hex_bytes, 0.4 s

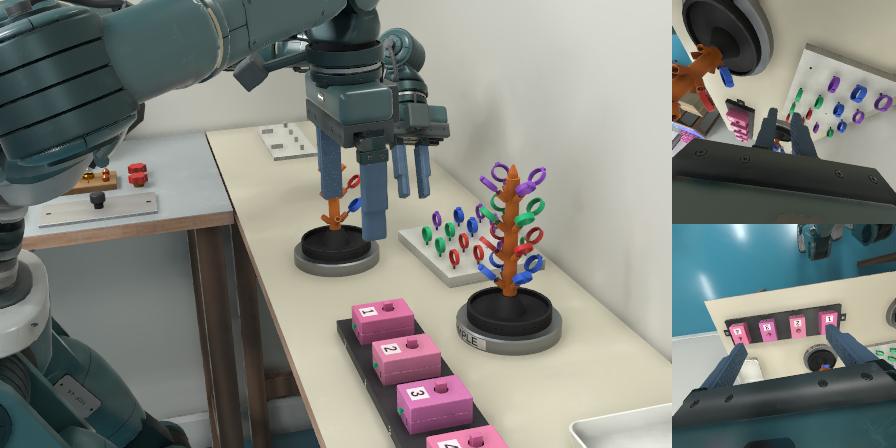R 1 288 769, 0 100 0, -32 0 95, 110. L 91 418 1167, 4 82 -57, 94 17 30, 20. Base. Camera 515, -2 37 93, 100 5 0

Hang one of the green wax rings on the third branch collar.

8008008008008008000008598A29276718298E2D20800800800
